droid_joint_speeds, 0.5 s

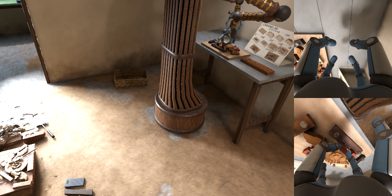R joints 48 72 -126 132 51 -64 4, 385 -54 95, -2 26 -97, -1 97 26, 19, tips 0 -18 178, 116 0 176, 0 21 178, -115 0 177. L joints 44 71 -99 95 70 -83 -80, 687 193 142, 0 0 -100, 70 71 0, 67, tips 0 43 179, 43 0 179, 0 -44 179, -44 0 179. Torso joints 464. Base. Camera -1059 -1568 808, 31 75 -58, 93 -37 1

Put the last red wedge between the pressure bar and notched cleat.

[0.02, 0.01, -0.03, -0.02, 0.01, 0.04, -0.05, 0.98, 0.000, 0.000, 0.000, 0.000, 0.000, 0.000, 0.000, 0.000, 0.000, 0.000, 0.000, 0.000, 0.00, 0.00, 0.00, 0.00, 0.00, 0.00, 0.00, 0.66, 0.000, 0.000, 0.000, 0.000, 0.000, 0.000, 0.000, 0.000, 0.000, 0.000, 0.000, 0.000, 0.000, 0.000, 0.000, 0.000]
